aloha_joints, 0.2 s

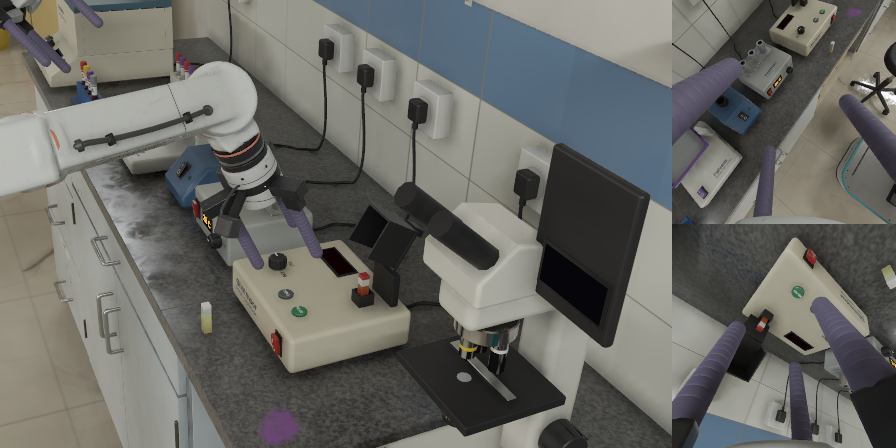R joints 122 48 58 82 79 75 103, 774 -340 1048, 42 1 -91, -91 5 -42, 82. L joints 144 68 58 121 98 53 -8, 589 161 1190, 54 -57 -62, -72 -70 1, 116. Torso joints 700. Camera 346 -1282 1644, 41 78 -48, 90 -44 5
[2.520, 1.183, 1.009, 2.120, 1.714, 0.918, -0.146, 1.00, 2.131, 0.829, 1.006, 1.431, 1.374, 1.311, 1.790, 0.71, 0.700]

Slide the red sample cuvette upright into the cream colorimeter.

done
